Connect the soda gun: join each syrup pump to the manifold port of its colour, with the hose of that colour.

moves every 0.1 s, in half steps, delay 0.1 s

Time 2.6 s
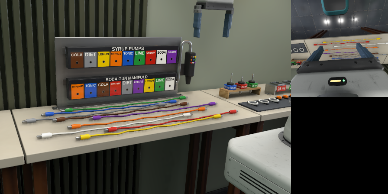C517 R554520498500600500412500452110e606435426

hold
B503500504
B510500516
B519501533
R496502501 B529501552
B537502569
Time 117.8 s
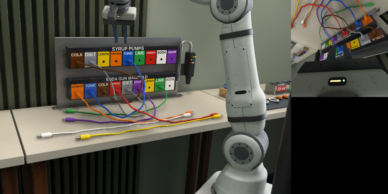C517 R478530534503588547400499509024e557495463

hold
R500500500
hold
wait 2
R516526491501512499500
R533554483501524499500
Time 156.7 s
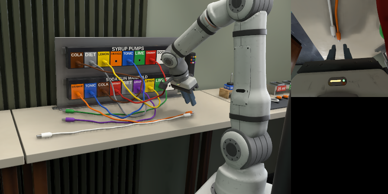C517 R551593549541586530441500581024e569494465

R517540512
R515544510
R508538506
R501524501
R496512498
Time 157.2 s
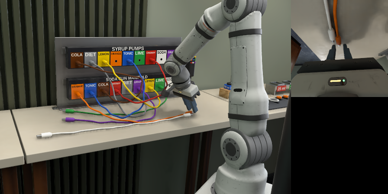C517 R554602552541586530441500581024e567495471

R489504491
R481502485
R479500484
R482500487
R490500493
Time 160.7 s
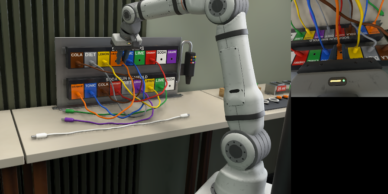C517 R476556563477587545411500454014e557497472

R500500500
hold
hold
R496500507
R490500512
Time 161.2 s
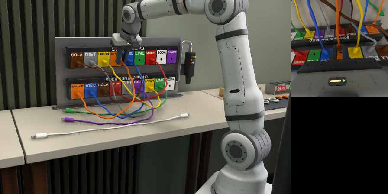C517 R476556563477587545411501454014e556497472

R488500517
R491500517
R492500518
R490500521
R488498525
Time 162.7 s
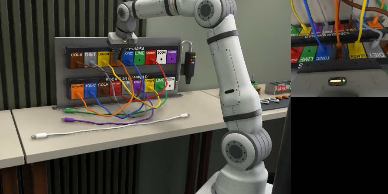C517 R472556569478588542411501454014e550500479

R504500493
R506498492
hold
hold
R498498504
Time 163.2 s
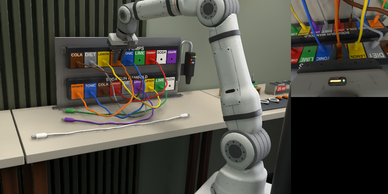C517 R472556569477586545411500454014e552499477

R494496517496502498500
R488496528496502498500
R485498536
R483498538
hold
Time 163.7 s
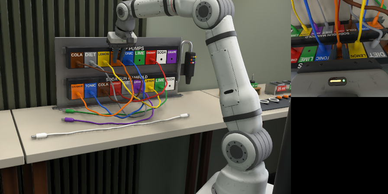C517 R472556570480590539411501454014e548501481

hold
R486498532
R492498521
R498498507
R503498500
R506498495
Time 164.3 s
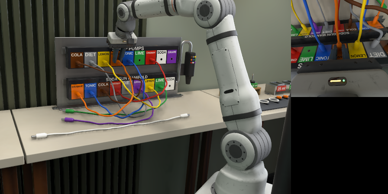C517 R472556570479588542411500454014e550500480

R504498493
hold
hold
R501498499500500500500
hold
hold
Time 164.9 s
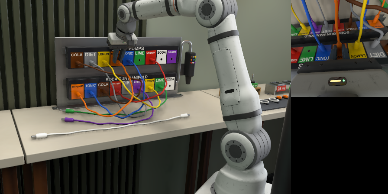C517 R472556570478587544411500454014e551500478

hold
R500498500
hold
hold
hold
R500500500500500500510
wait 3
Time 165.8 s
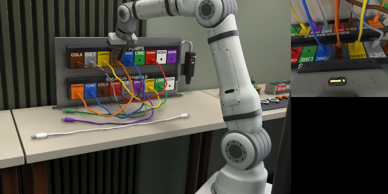C517 R472556570478587544411500454024e551500478

R503494494
R513468479500502500500
R529448458500506500500
R555466439500522500500
R580500430500538500500
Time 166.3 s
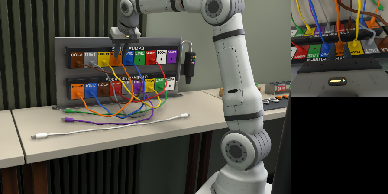C517 R477549563479587545409500458024e554498474

R593526423501546499500
R598538424501550499500
R600542422500552500500
R601542424500554500500
R598546429500554500500
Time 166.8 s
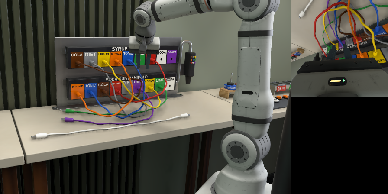C517 R505559541503587550400499507024e575493454

R595550438499554499500
R593554450499554499500
R587556464500554500500
R580562482501554499500
R572568498500554497500
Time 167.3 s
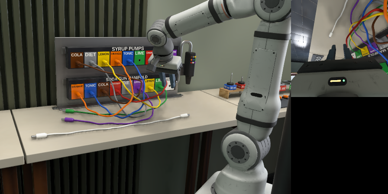C517 R527572530524587544413499550024e582493448

R565574519499554499500
R554574534500552500500
R541564541500544500500
R526548536500530500500
R514524520500516500500
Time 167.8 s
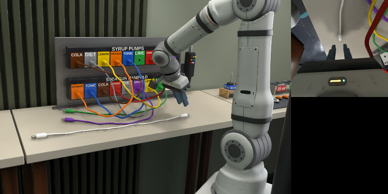C517 R542591537541587528444500583024e572493458

R504506507
hold
hold
hold
R499504499
R500526500
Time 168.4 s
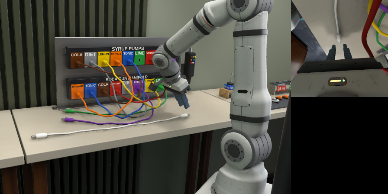C517 R543592539542587527448499585024e569493462

R500548503
R500552503
R500542500
R500522500
R500506500
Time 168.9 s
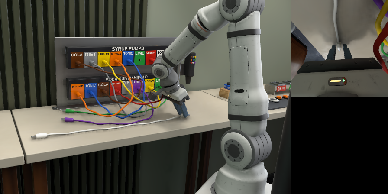C517 R543603539543586527448500585024e565495467

hold
R500500500500500500476
hold
hold
hold
hold
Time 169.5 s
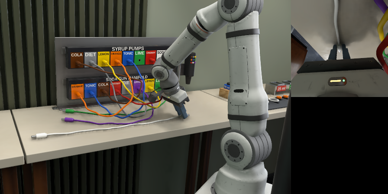C517 R543603539542586527448499585015e564495468

hold
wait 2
R508468506500492500500
R521438513500482500500
R539436524500466500500
R550452535500452500500
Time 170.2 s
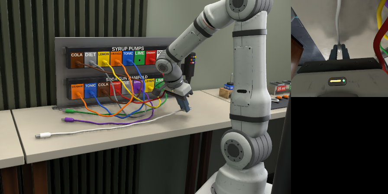C517 R547594542538587532436499577014e571493460

R553460544500446500500
R544464547501446499500
R527474552500446497500
R513482557499444499500
R497490564500444500500
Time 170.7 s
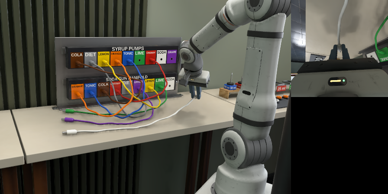C517 R557586554520587546409500541014e578493451

R484494567500444500500
R471500571500444500500
R465504574500444500500
R461506575501444499500
R460506577501444499500
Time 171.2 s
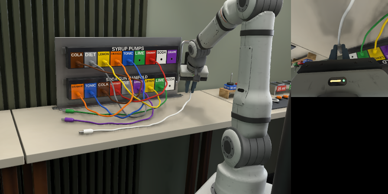C517 R550586573495587550400500490014e575493461

R460508577500448500500
R460508577500456500500
R464510567500472500500
R472510552
R484506529
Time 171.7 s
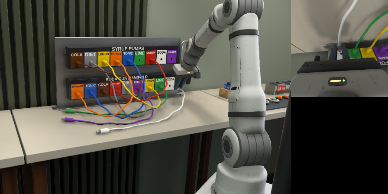C517 R540588592478587544411500455014e571497482

hold
hold
hold
hold
R494500508500498500500
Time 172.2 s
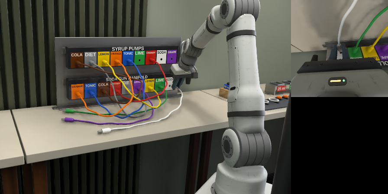C517 R539588595478587545411500455014e570499486

R490502518
R488502522
R490500518
R491498517
R491498522
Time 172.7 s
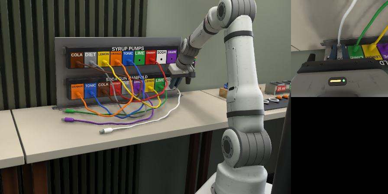C517 R536589599478587544411500454014e568501491

R489498527
R486498532
R485498536
R482498542
R480498543
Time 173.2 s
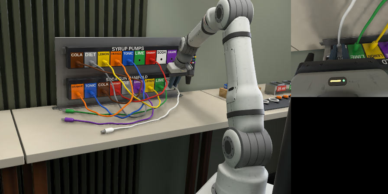C517 R534589602479589541411500454014e567503495

R486498532
hold
R489498527
R494498517
R500498506
R503498497
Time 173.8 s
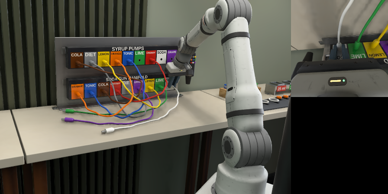C517 R534589602478588541411500454014e567503495

R506498492
R507498490
hold
hold
R501498499500500500500
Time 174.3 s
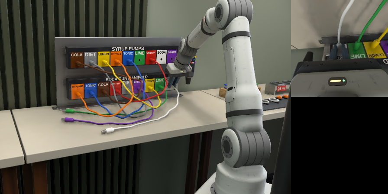C517 R534589602477586545411500454014e568501492

hold
hold
hold
R500500500
hold
hold
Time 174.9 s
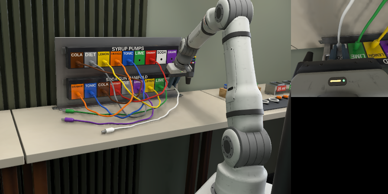C517 R534589602477586545411500454014e567502493

hold
R500500500500500500510
hold
hold
hold
R503492494
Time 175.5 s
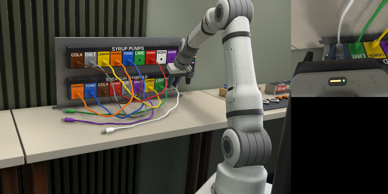C517 R534589602477586545411500454024e567502493

R512468478499500499500
R518442455499496499500
R512430431500486500500
R502432412500476500500
R494436398500466500500
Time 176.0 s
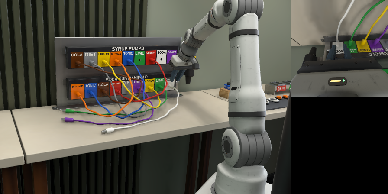C517 R537577591474586543415501448024e570497482

R490440388500460500500
R488442385500458500500
R485444382497456500500
R478452381497454500500
R467462380500452500500
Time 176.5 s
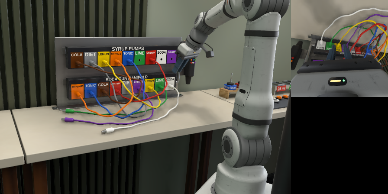C517 R534561560461587531440501420024e576493455

R451480381500448500500
R440498384497446500500
R428516395497446500500
R419532403497448500500
R413548414497452500500
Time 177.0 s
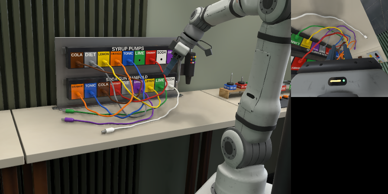C517 R519560530451587510483501402024e582494439

R409558424499454501500
R409564432500456500500
R408566438500456500500
R408568438499458501500
R408568438499458501500
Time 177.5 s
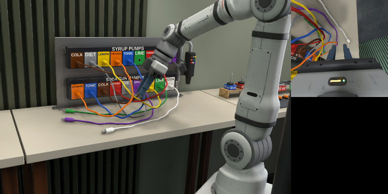C517 R495576510452587489524501403024e580493448

R408566438499458501500
R412564442499460501500
R428554453500468500500
R447538465500476500500
R472520479
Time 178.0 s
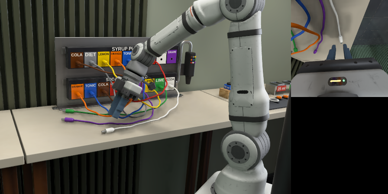C517 R474592496459587473555501416024e564494462

hold
R500500500
hold
hold
hold
R504524499
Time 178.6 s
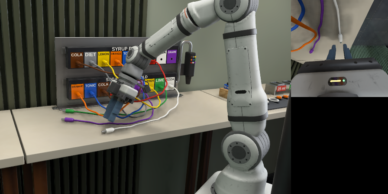C517 R472593494459587472558501418024e561495464

R506546497500498500500
R504550499
R501540499
R501522499
R500506500
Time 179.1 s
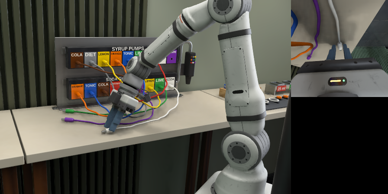C517 R473603494460587472558500419024e557496467

hold
R500502500500500500476
hold
hold
hold
hold
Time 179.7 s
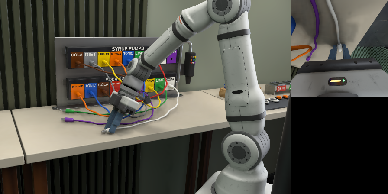C517 R473603493459587471558501419015e556496467

hold
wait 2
R501470504500504500500
R505436511500510500500
R518406525500522500500
R531398539500534500500
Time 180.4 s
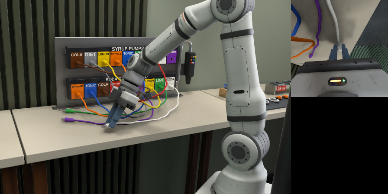C517 R473597495458587473556501417014e560495465

R548400551500544500500
R564410556500548503500
R578426559500548503500
R590440561498546504500
R596450561500546506500
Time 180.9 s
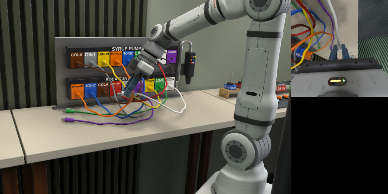C517 R488572508449586491519501402014e579493450

R600456562500546506500
R603458562501544504500
R603460565503546506500
R603460565503546506500
R598462569503548503500
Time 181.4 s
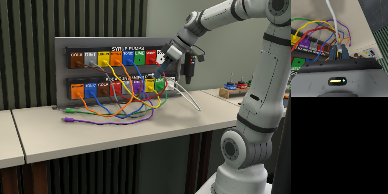C517 R515559525445582514477501403014e585495434

R583468584500550500500
R564476599500552497500
R539490614499552496500
R516500622496552493500
R494508627493548493500
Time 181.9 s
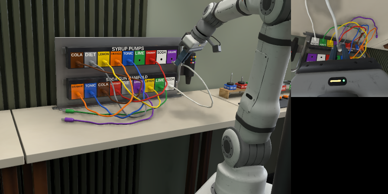C517 R534551549456582537436500423014e581494437

R479512627493544493500
R474516615495538494500
R472516601496528496500
R472514578497516497500
R474512557
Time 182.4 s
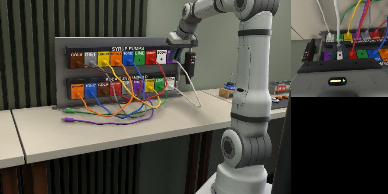C517 R530554580477587544412500453014e573494466

R486508529
R495504510
hold
R499500499500500500500
hold
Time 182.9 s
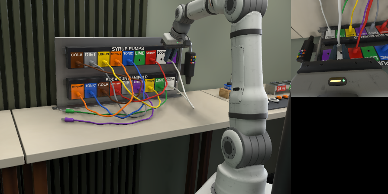C517 R527556587478587544411501455014e570495474

hold
R496502507
R491502514
R488504517500502500500
R490502515
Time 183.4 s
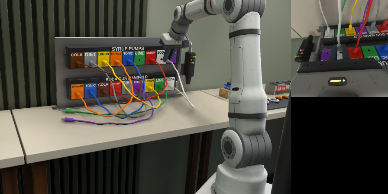C517 R526556589478587544411501455014e569496476

R491502514
R491502517
R490500518
R491498522
R488500525
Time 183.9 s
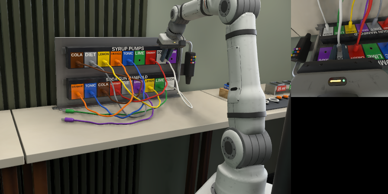C517 R523556593479588544410500456014e567497481

R486500529
R483500535
R482500539
R485500536
hold
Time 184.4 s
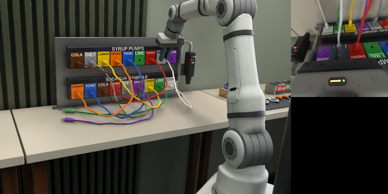C517 R522556595480589540411500455014e565499485

hold
R485500534
R489500524
R495500513
R500500506
R503498500
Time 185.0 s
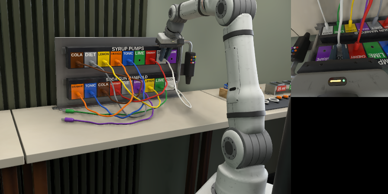C517 R522557595479588542411500455014e566498484

hold
R501498499
hold
hold
R501498499500502500510
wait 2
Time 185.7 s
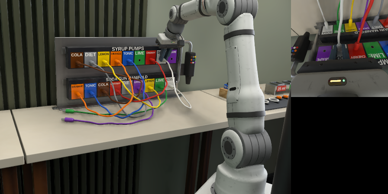C517 R522557595479587544410500456014e566498482

hold
hold
hold
R505484490
R509456475500498500500
R493446449500492500500
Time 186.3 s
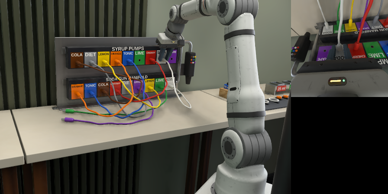C517 R523555594479587544410500456024e567497481

R460464422500484500500
R430488406500478500500
R417502400500474500500
R412510398500472500500
R409510398500470500500
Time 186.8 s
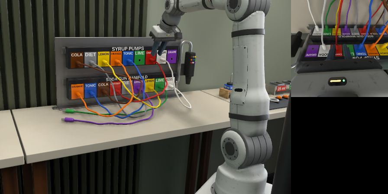C517 R511548573472587541418501443024e570494467

R411510400500470500500
R409514401499470501500
R408518403499470501500
R404524407500470500500
R401532412500470500500
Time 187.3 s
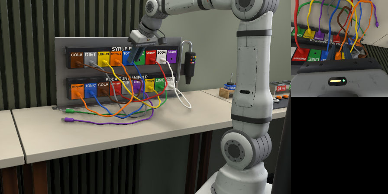C517 R487552546462587532436501423024e571493459

R399540419499468501500
R396548428499468501500
R393558439499470501500
R392568450499470501500
R395574462499470501500
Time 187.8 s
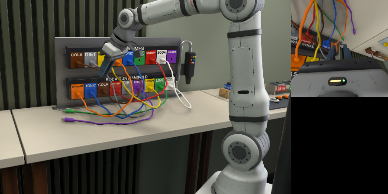C517 R457565524455587519463501407024e558495464

R400582467499472501500
R407592472500474503500
R428590480501480501500
R458582490500490500500
R483558497499496501500
